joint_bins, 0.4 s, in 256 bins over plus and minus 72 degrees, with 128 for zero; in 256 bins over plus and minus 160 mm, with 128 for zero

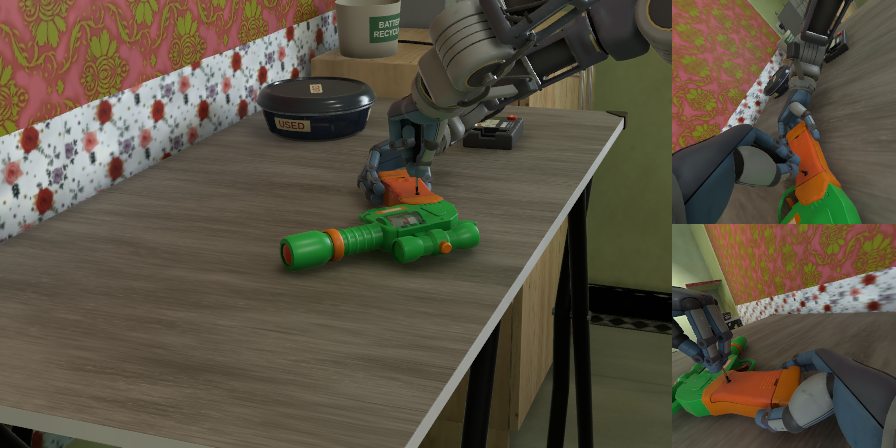R joints 31 80 31 44 42 67 -39, 861 -170 21, -26 85 -45, 96 29 0, 42, tips 12 10 105, 20 65 105, 5 65 105, -9 36 47. L joints -15 48 -5 79 69 34 -91, 828 -106 71, 7 -15 -99, -62 77 -16, 0, tips 12 -38 104, 20 -42 105, 6 -41 104, -8 -36 47. Torso joints 399. Camera 664 1171 446, 19 -93 -33, -98 -20 -2

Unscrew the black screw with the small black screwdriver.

128 128 128 128 128 128 128 88 128 128 128 128 128 128 128 128 128 128 128 128 123 123 129 139 140 104 135 0 128 128 128 128 128 128 128 128 128 128 128 128 128
